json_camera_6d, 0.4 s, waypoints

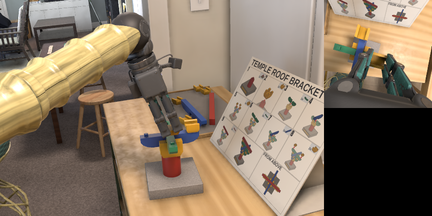R 16 36 857, 37 85 38, 12 36 -92, 33. Camera 560, -7 -92 -38
{"arm": {"position": [0.016, 0.036, 0.857], "rotation": [0.922, -0.385, -0.033, 0.118, 0.363, -0.924], "gripper": 0.033}}

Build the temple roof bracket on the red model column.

{"arm": {"position": [0.017, 0.051, 0.861], "rotation": [0.922, -0.385, -0.033, 0.117, 0.361, -0.925], "gripper": 0.025}}
